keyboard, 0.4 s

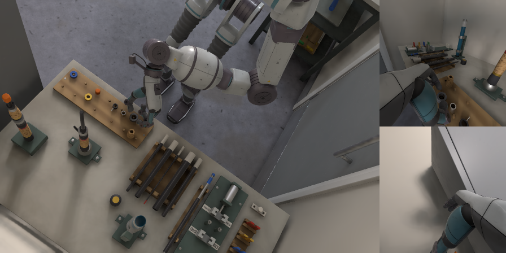R -150 474 576, 21 43 -88, -91 -25 -34, 119, tips 21 -14 152, 30 130 154, 6 130 155. L 96 1195 462, -47 80 -37, -59 2 81, 20, tips 24 -30 133, 25 -87 135, 9 -54 93. Camera 1957, 23 91 34, 97 -25 0

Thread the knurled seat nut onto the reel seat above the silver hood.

L> f8 s2
